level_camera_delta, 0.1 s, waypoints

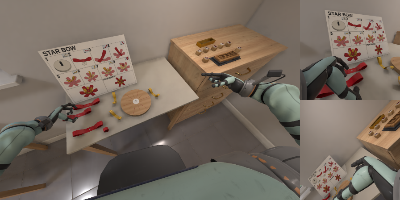R 245 289 287, -100 7 0, 3 34 94, 61, tips 13 -11 103, 13 89 104, 5 37 63. L -368 491 227, 65 71 28, 40 0 -91, 36, tips 12 -6 94, 13 -72 94, 5 -37 63. Base. Camera 554, 2 84 54, 100 -3 0

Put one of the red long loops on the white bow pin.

R500500501500500500499t500500500i501500500m500499500 L478521500500498500501t500500500i500500500m500500500 B500500500
